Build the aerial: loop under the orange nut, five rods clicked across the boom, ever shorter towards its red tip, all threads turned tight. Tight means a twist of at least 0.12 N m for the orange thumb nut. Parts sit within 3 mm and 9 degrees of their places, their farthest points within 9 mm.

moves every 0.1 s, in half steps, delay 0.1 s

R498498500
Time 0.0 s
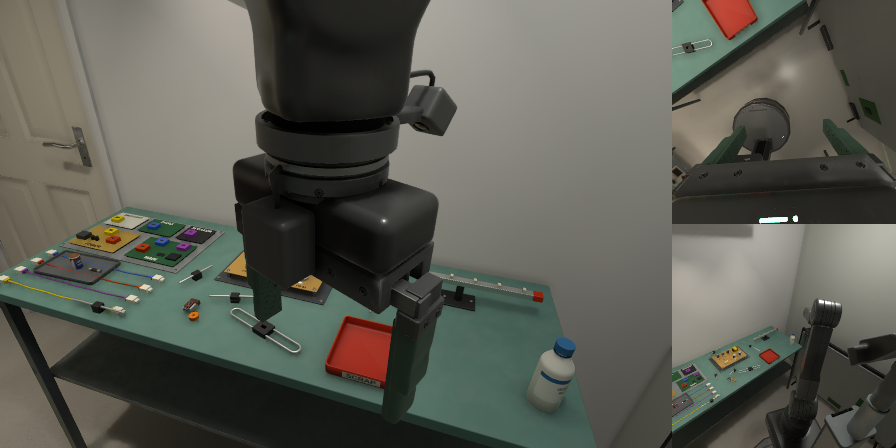C528 R500551297500600500575500433110e419450282

B503498502
B510495509
B520490518
R502502502 B530484526
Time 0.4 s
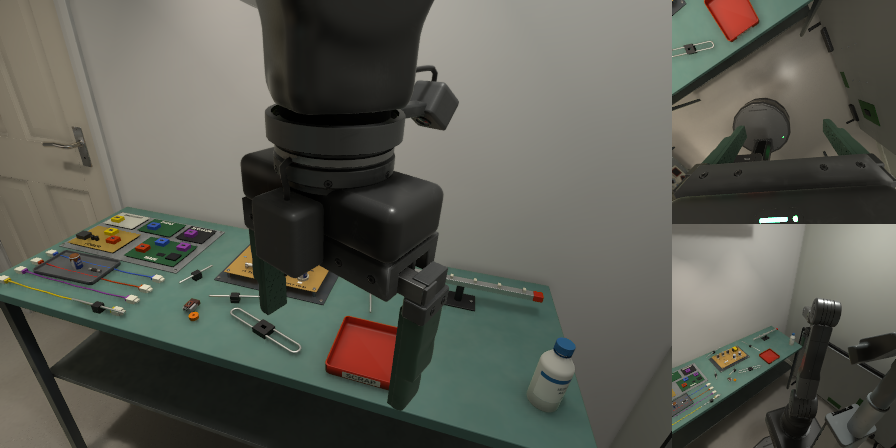C528 R502551300500600500576500435110e421450283

B539480534
B547477540
B552474545
B556472548
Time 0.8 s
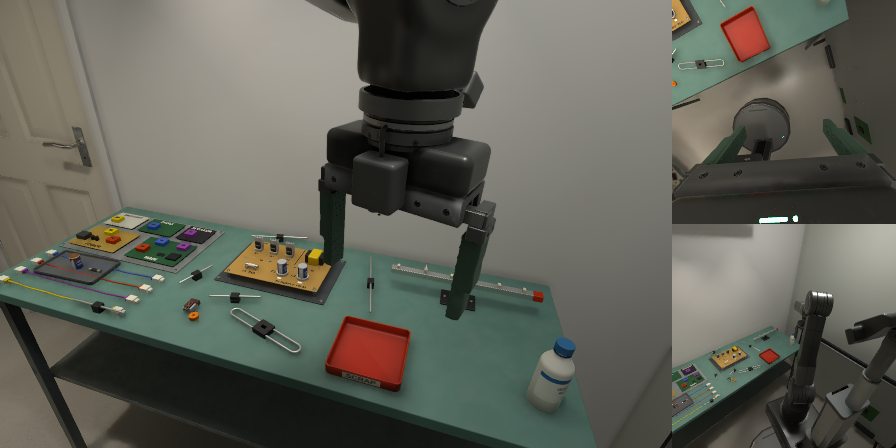C528 R515551321500600500582500443110e435450294

B558472550
B558472550
B555473548
B552475545
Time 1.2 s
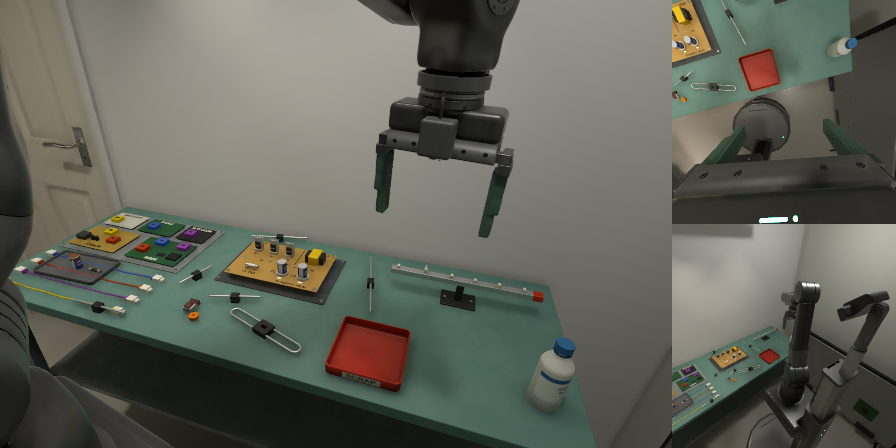C528 R531551353500600500590500457110e455450313

B547477541
B540480535
B531484528
B522489519
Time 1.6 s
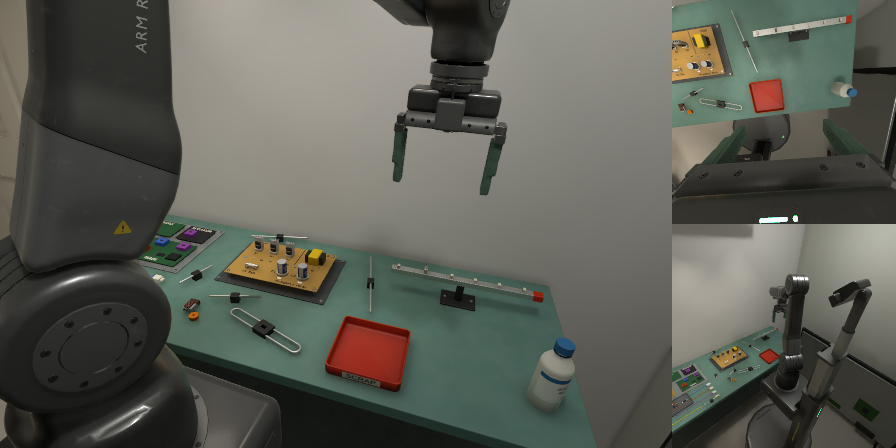C528 R539552379500600500595500468110e469450331

B512493511
hold
hold
hold
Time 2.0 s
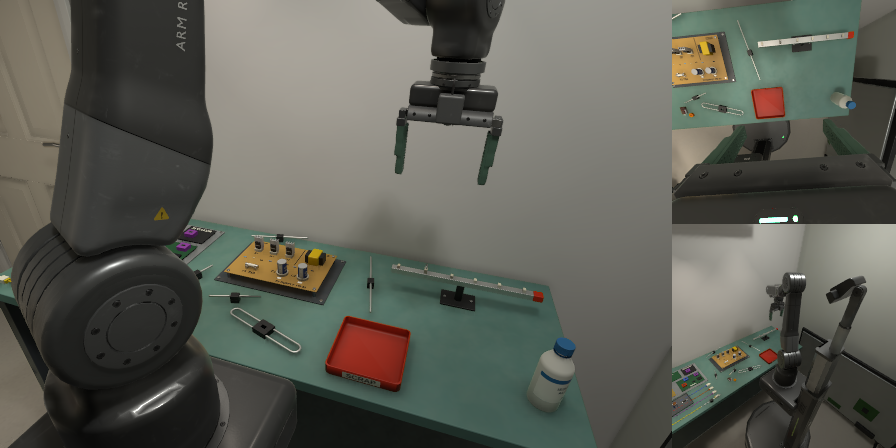C528 R540551384500600500596500470110e473450337

hold
hold
hold
hold
R486498501
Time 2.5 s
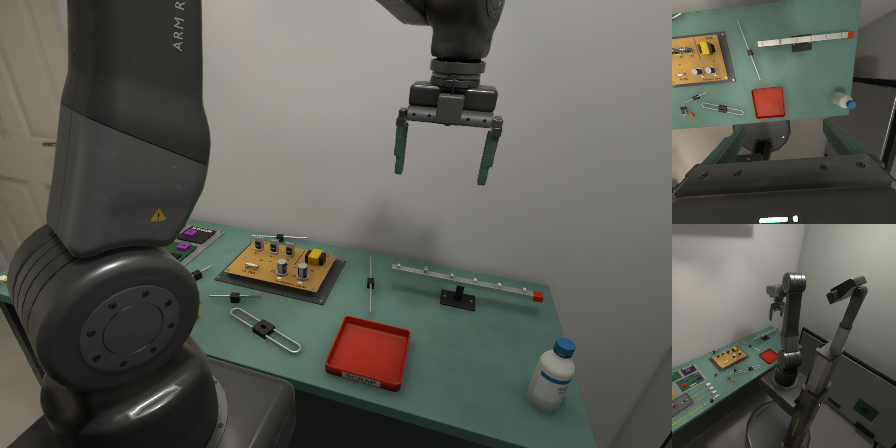C528 R540551384500600500596500470110e473450337

R470498502
R452498503500494500500
R436500506500488500460
R418500509500480500460
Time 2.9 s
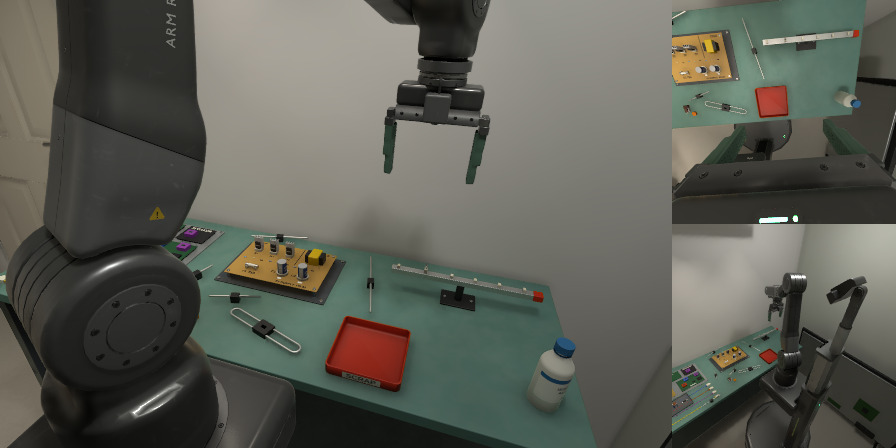C528 R534551385500600500596500472110e470449335

R404500510500472500460
R398506508500468500500
R398514508500468502462
R404530510500468502500
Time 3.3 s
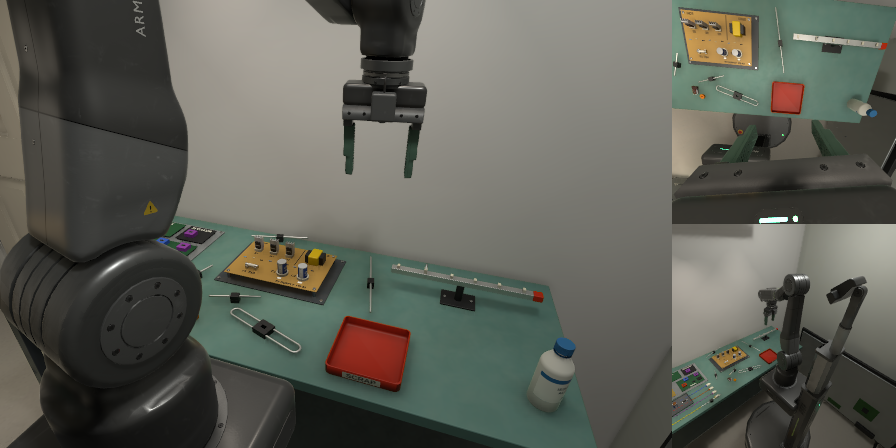C528 R514552387501600499600499491070e460447329

R408544509500468502500
R414556509502468502500
R422564507502468500500
R430574506500468500500
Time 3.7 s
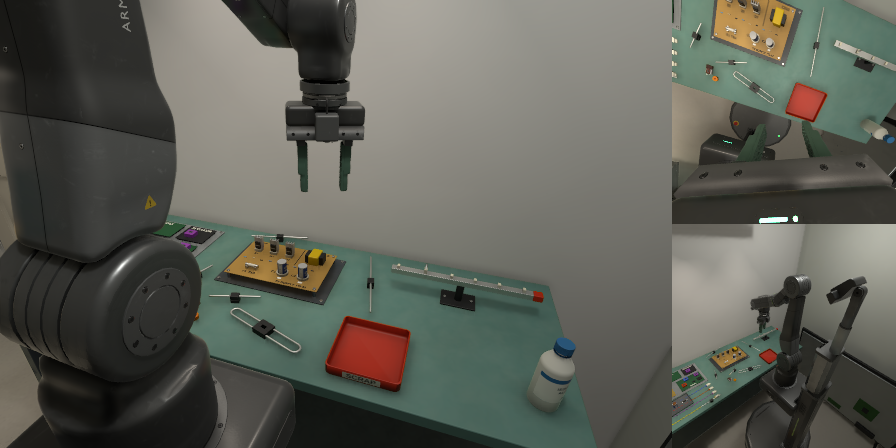C528 R494561389500600500599500516051e456446327

R438580506500468502500
R444586505500468502500
R450588505500470502500
R456590505500470502500
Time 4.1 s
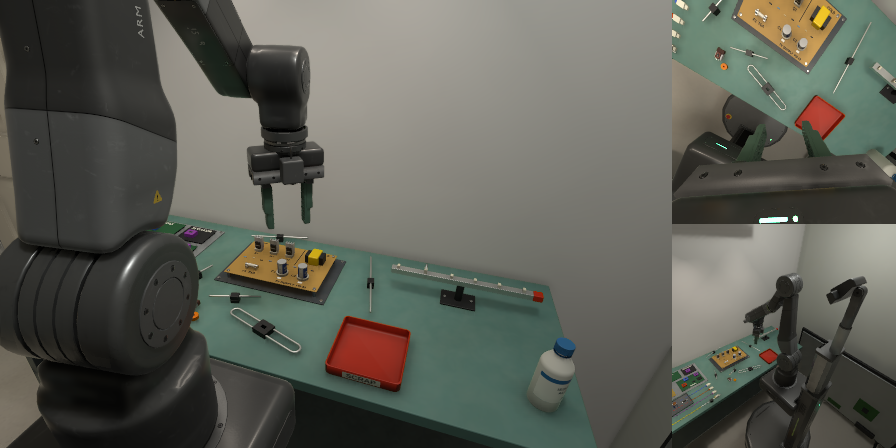C528 R480579391500600499592500539051e456448338

R462594502502468500500
R468596502502468500500
R474596502500468500500
R480596501500470500500
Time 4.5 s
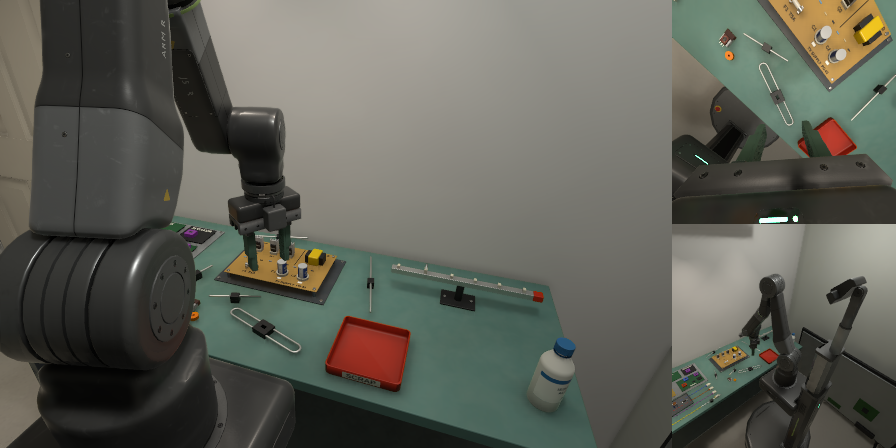C528 R471600391500600500580500560051e454456361

R484596501502470502500
R488586499502472502500
R492576498500478500500
R496562498500486500500
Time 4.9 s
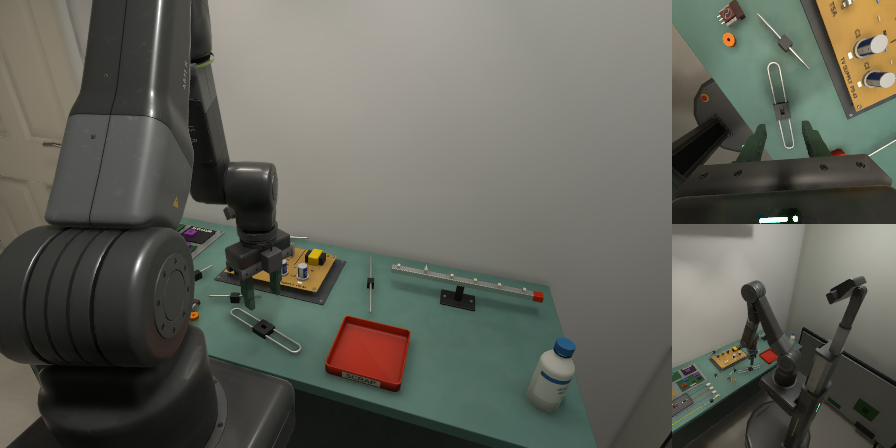C528 R468621392500600500564500577051e452471385

R498550498
R500534500502498500500
R500522500
R500510498
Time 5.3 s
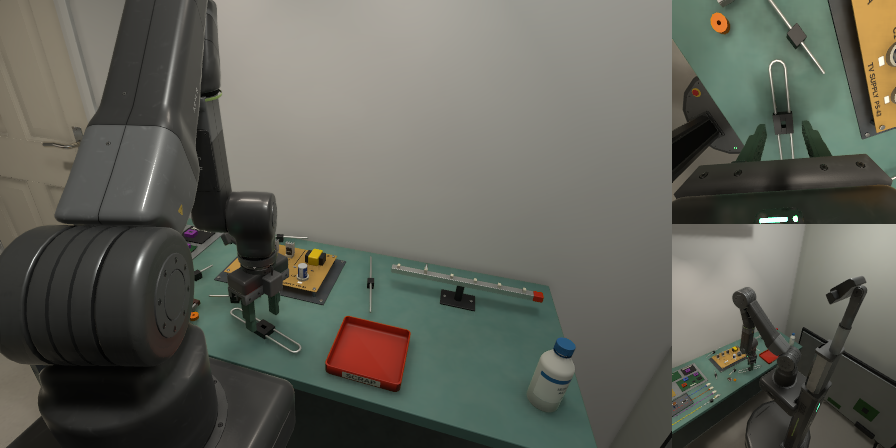C528 R467633392500600500559500581051e451483397

hold
hold
hold
R500500498
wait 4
R500498498
hold
R500498496
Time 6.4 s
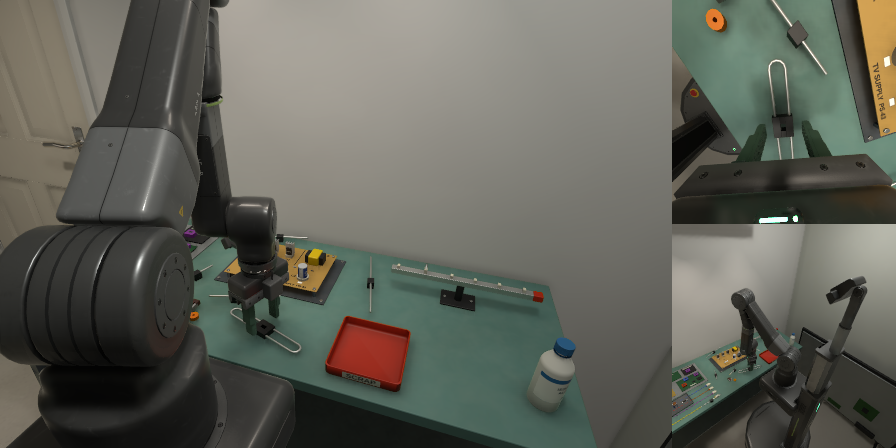C528 R467634392500600500558500581051e451484398

hold
hold
hold
R500504498
R500510496
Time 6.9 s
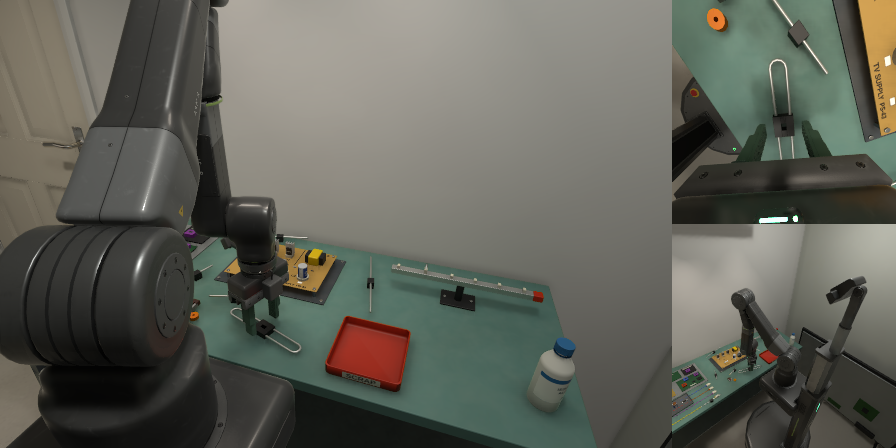C528 R467634392500600500558500581051e451484398

R502512496
R502512498
R500510500
R498506498
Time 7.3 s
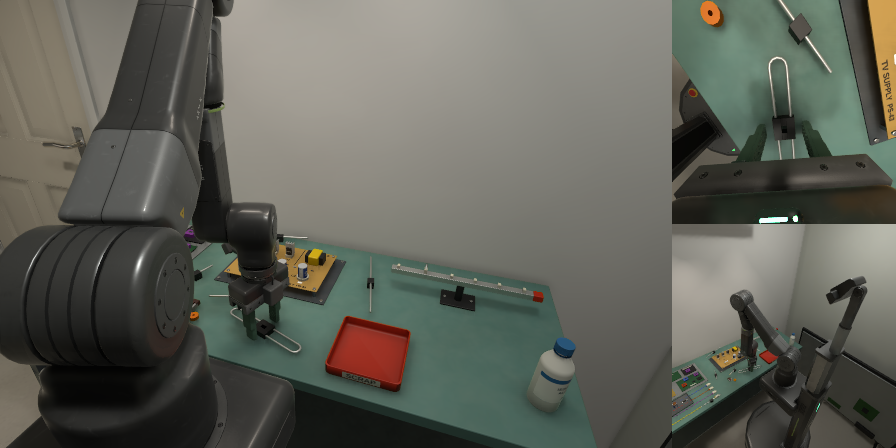C528 R467637391500600500558500581051e451487400

R500502498
hold
hold
R500498498500500500460
R500498498500500500460
